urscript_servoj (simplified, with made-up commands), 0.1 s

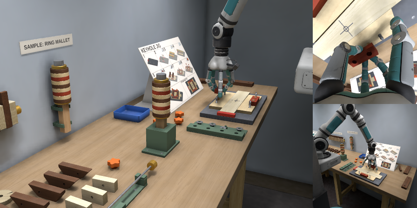R joints 29 38 112 0 30 -29, 484 -232 917, 0 0 -100, 100 0 0, 26, tips 0 -22 146, 89 -29 145, 12 17 145, -12 17 145, -89 -29 145. Torso joints 777. Base. Camera 129 1112 1309, 42 -85 -32, -90 -44 -1
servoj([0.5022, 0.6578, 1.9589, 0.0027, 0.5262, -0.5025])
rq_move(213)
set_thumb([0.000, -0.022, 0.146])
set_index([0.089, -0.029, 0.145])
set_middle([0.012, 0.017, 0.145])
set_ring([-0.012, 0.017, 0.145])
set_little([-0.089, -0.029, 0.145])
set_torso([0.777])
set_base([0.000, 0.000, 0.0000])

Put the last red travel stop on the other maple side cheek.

servoj([0.4948, 0.6751, 1.9540, -0.0163, 0.5191, -0.4830])
rq_move(237)
set_thumb([0.000, 0.003, 0.130])
set_middle([0.009, -0.003, 0.135])
set_ring([-0.010, -0.004, 0.134])
set_base([0.000, 0.000, -0.0003])
